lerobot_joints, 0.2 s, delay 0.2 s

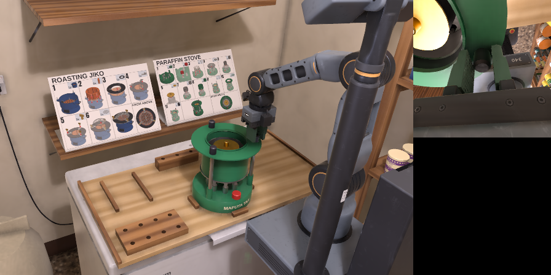R joints -8 -7 128 0 59 8, 365 42 267, 0 0 -100, -1 -100 0, 27. Torso joints 567. Base. Camera -493 789 925, 72 -47 -52, -52 -85 5
{"j1.pos": -7.8, "j2.pos": -6.8, "j3.pos": 127.7, "j4.pos": 0.2, "j5.pos": 58.8, "j6.pos": 8.3, "grip.pos": 29, "t1.pos": 566.9, "forward.pos": 0.0, "left.pos": 0.0, "turn_left.pos": 0.0}

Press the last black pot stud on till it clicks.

{"j1.pos": -7.8, "j2.pos": -7.9, "j3.pos": 126.3, "j4.pos": 0.2, "j5.pos": 61.3, "j6.pos": 8.3, "grip.pos": 29, "t1.pos": 566.9, "forward.pos": 0.0, "left.pos": 0.0, "turn_left.pos": 0.0}
